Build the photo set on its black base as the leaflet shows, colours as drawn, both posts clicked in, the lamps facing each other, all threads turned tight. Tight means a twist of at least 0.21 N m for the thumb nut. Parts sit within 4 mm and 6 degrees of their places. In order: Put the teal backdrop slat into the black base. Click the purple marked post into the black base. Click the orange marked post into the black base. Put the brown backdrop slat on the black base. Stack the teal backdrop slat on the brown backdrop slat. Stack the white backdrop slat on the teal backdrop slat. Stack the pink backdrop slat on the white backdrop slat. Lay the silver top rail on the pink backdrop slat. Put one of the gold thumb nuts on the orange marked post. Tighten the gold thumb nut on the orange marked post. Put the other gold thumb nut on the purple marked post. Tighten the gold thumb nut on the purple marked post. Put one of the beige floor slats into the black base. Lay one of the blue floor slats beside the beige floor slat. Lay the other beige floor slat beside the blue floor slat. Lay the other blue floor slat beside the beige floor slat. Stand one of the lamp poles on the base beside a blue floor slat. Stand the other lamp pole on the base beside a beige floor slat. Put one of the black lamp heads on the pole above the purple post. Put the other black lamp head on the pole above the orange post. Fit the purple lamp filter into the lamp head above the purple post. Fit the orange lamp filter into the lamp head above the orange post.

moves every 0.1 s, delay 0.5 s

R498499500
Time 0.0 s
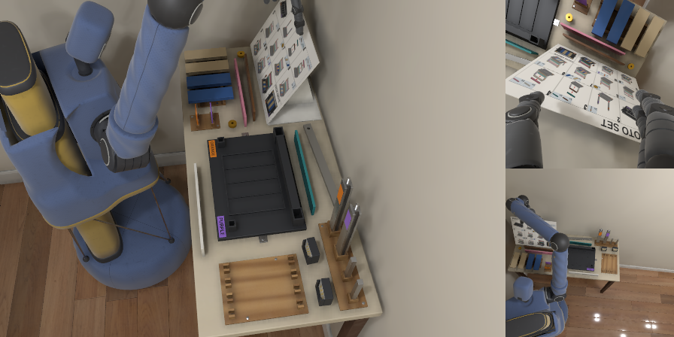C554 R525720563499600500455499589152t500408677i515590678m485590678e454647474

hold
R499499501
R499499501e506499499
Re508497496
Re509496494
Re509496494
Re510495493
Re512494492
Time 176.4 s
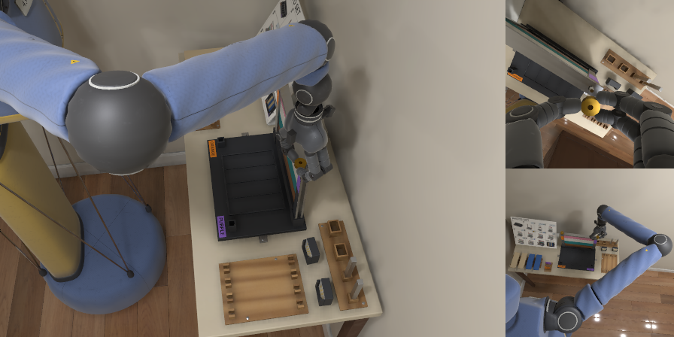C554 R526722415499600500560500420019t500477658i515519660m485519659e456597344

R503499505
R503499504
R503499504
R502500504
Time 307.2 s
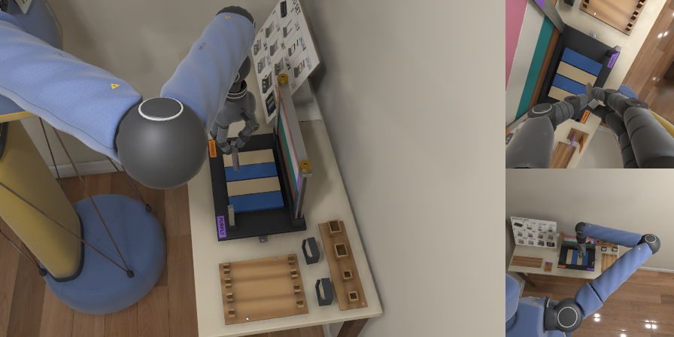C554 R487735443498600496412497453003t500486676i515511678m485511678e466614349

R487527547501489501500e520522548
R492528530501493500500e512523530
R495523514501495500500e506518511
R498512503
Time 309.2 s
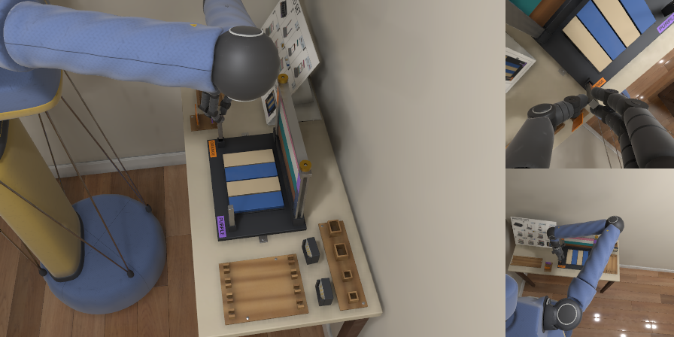C554 R474755489496600495437493423003t500486676i515511678m485511678e492625398

R499504501
R499504501
R498504501
R498504501
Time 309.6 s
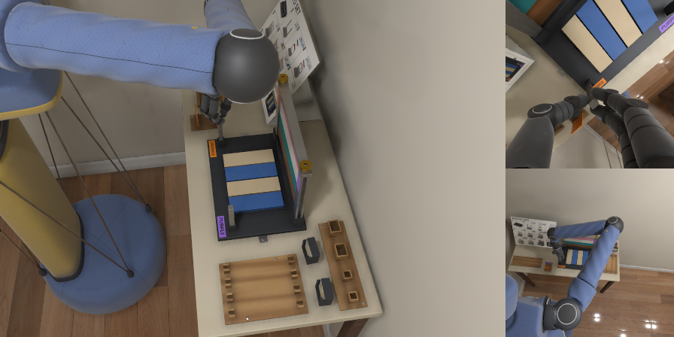C554 R474757489496600494437493423003t500486676i515511678m485511678e492626399

R499504501
R499505501
R498504501
R498504501
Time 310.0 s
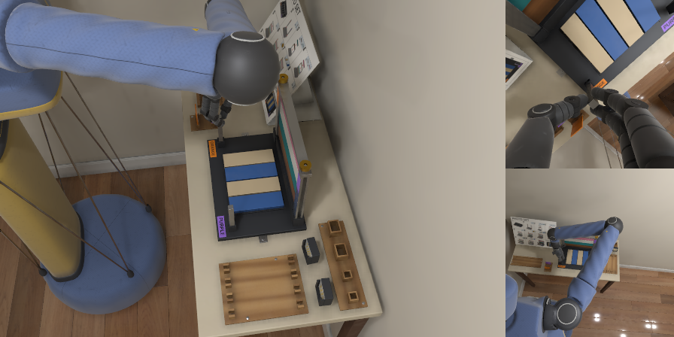C554 R474760489496600494437493423003t500486676i515511678m485511678e492628399

R499504501
R499503501
R499501501
R499500501
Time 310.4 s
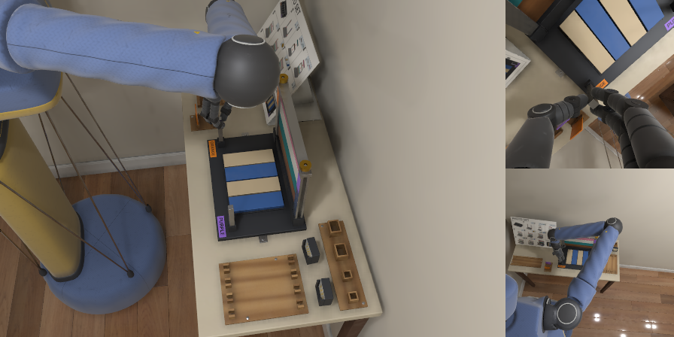C554 R474762489496600494437493422003t500486676i515511678m485511678e493629399

hold
hold
Rt500511496i500490496m500492497
R499498501t500505498i500496498m500496498
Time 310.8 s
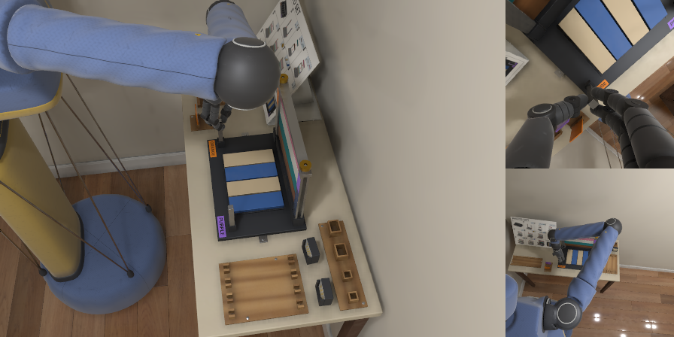C554 R474764489496600494437493422003t500486676i515511678m485511678e493631400

Rt500499500i500501500m500501500
Rt500498500i500502500m500502500
Rt500497500i500503500m500503500
R498496501t500496500i500504500m500504500
R499487501t500490500i500512500m500511500
R500477501t500483500i500518500m500518500e498484495
R502468497t500481500i500521500m500521500e497477490
R504464488500501500500m500515500e492477479
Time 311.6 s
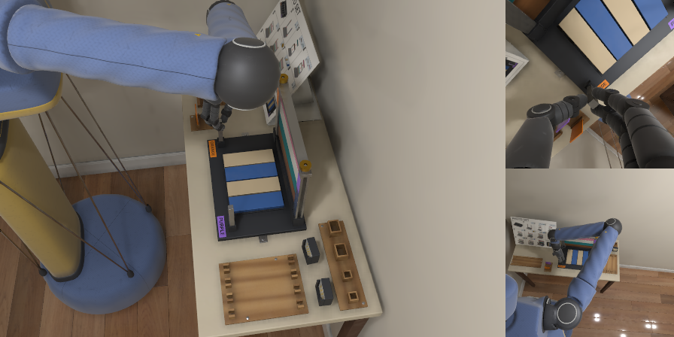C554 R474764489496600494437493423006t500484677i515513679m485513678e493631400

R510468470500504499500e486477461
R512479451500506499500
R516484442500508499500
R515492439500509500500
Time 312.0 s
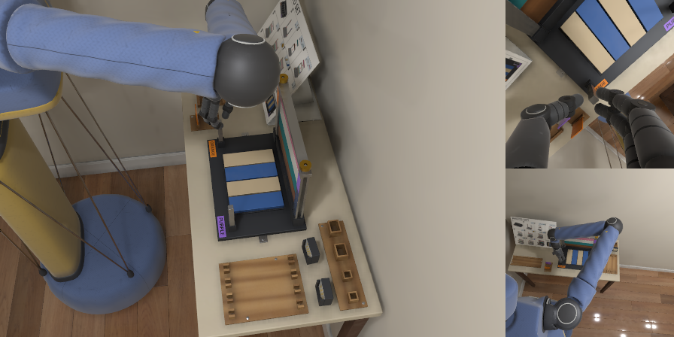C554 R475759489496600495437494423026t500475677i515523679m485523678e492628399

R515496440500509500500e466501439
R516498441500509499500e464500443
R517499442500510498500e462503446
R518501441500511498500e460506448
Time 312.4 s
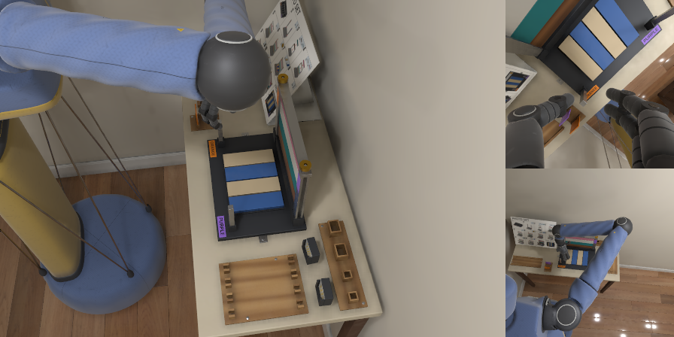C554 R479746477498600495433495426054t500461677i515538679m485537678e486618383

R520502442500511499500e461507453
R522502442500511499500e463508460
R524504444500511499500e467508467
R526505445500511498500e468508470
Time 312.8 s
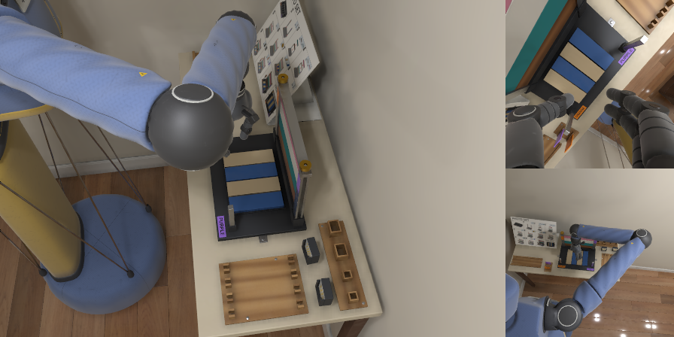C554 R486745450497600497424496435054t500461677i515538679m485538678e472618356

R529505446500511498500e472507475
R530506448500511499500e478508481
R533508449500510499500e485508488
R534509451500510499500e491506493
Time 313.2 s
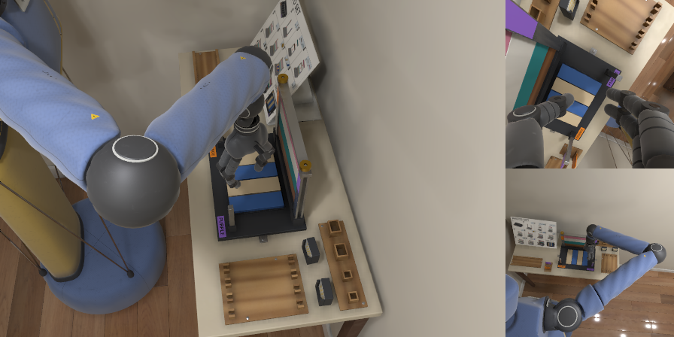C554 R494746427498600498415498447054t500461677i515538679m485538678e455620336

R537510453499510498500e498505498
R539511454499510498500e503506501
R540516456499509499500e512507509
R541519459499508499500e518508514
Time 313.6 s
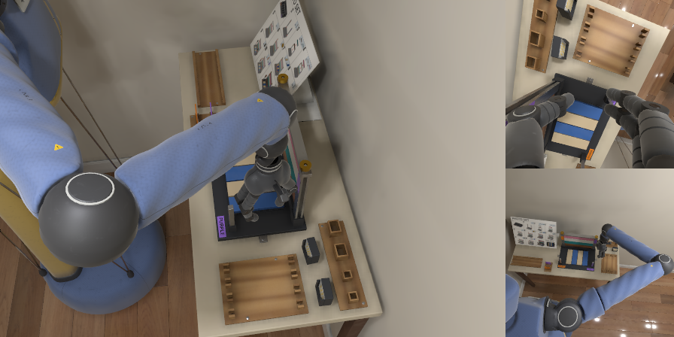C554 R508749400499600500407499464054t500461677i515538679m485538678e443623325

R539523465499507498500e519512515
R535525471499506498500
R522526483
R511521493
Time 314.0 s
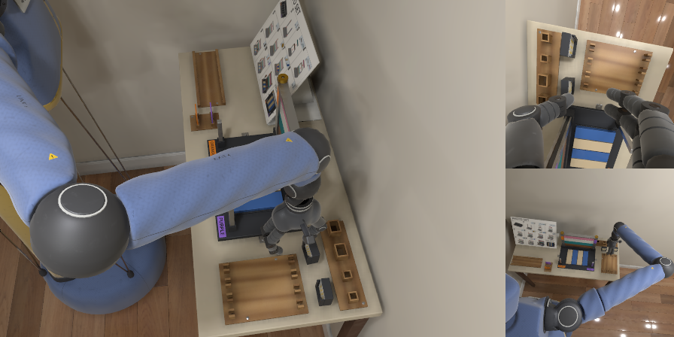C554 R524754378500600501402500478054t500461677i515538679m485538678e441625323

R502511499
R499502501
R499498502500501499500
R499498502
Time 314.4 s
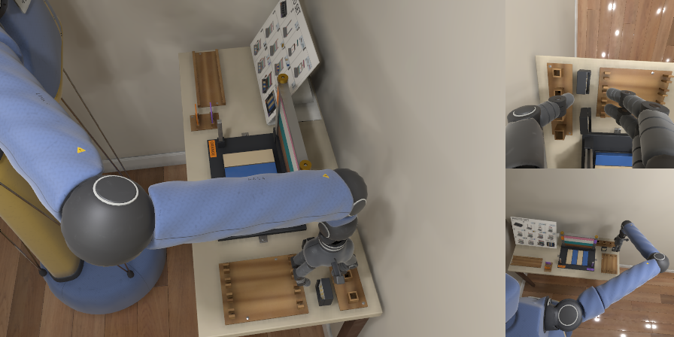C554 R541765362499600501401499489054t500461677i515538679m485538678e449629330

hold
R499499501t500505500i500495500m500496500
R498504502i500494500m500495500
R497510502t500506500m500495500
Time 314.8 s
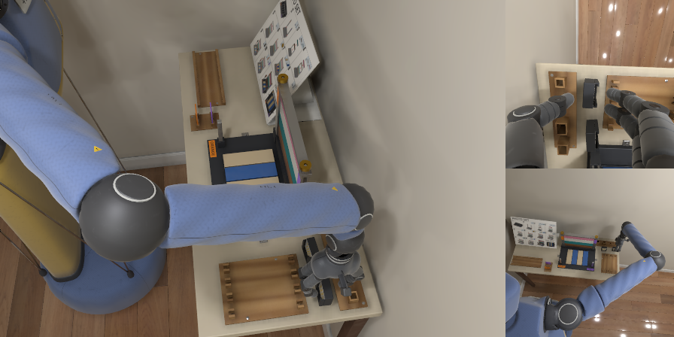C554 R544771359500600500401500490054t500461677i515538679m485538678e451632332

R497515502t500506500i500494500m500495500
R498517501t500506500i500494500m500495500
R499513501t500506500i500494500m500495500
R498509501500500500500t500506500i500494500m500495500
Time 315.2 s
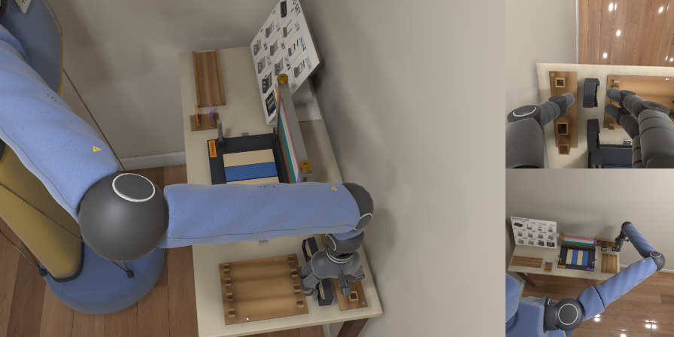C554 R544771359500600500400500491053t500462677i515538679m485537678e452632332

R498504501t500506500i500494500m500495500
Rt500505500i500494500m500495500
Rt500501500i500498500m500499500
Rt500508497i500494498m500495498
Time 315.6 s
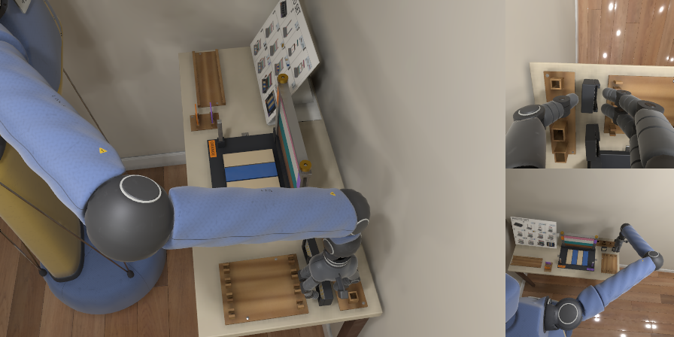C554 R543778360500600500400500491038t500469677i515530679m485531678e453635333

Rt500515494i500489495m500490496
Rt500521491i500485494m500485495
Rt500519492
R499497501t500519493m500485496
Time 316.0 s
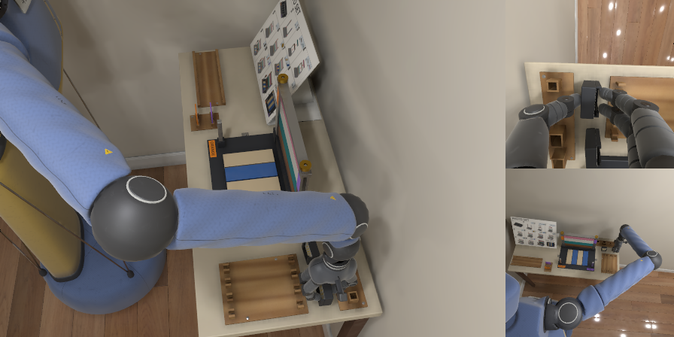C554 R543781360500600500400500491028t500475677i515524679m485526678e454636334

R499494501m500484495
R498490501
R497483502500503500500
R495475505500506500500e499491497
